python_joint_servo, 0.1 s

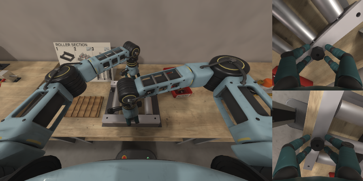R joints 92 13 -97 116 -92 84 -94, 308 27 125, 0 0 -100, 96 29 0, 35, tips 19 -26 131, 19 26 131, -19 25 131, -19 -26 131. L joints 83 6 -84 57 -99 91 95, 563 24 124, 0 0 -100, 71 70 0, 36, tips 19 26 131, 19 -27 131, -19 -26 131, -19 26 131. Torso joints 710. Base. Head 0 53. Camera 129 0 582, 60 0 -80, 0 -100 0
right.servo_j([1.600, 0.235, -1.695, 2.030, -1.601, 1.458, -1.637])
right.gripper.move(0.035)
right.move_thumb(0.019, -0.026, 0.131)
right.move_index(0.019, 0.026, 0.131)
right.move_middle(-0.019, 0.025, 0.131)
right.move_ring(-0.019, -0.026, 0.131)
left.servo_j([1.444, 0.113, -1.458, 0.997, -1.734, 1.581, 1.656])
left.gripper.move(0.036)
left.move_thumb(0.019, 0.026, 0.131)
left.move_index(0.019, -0.027, 0.131)
left.move_middle(-0.019, -0.026, 0.131)
left.move_ring(-0.019, 0.026, 0.131)
torso.move(0.710)
base.move(0.000, 0.000, 0.000)
head.move(-0.001, 0.918)

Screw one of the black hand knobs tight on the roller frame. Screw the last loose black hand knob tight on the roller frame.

right.servo_j([1.604, 0.235, -1.698, 2.031, -1.599, 1.453, -2.307])
right.move_middle(-0.019, 0.026, 0.131)
left.servo_j([1.433, 0.109, -1.438, 0.994, -1.753, 1.593, 2.329])
left.move_thumb(0.019, 0.027, 0.131)
left.move_middle(-0.019, -0.027, 0.131)
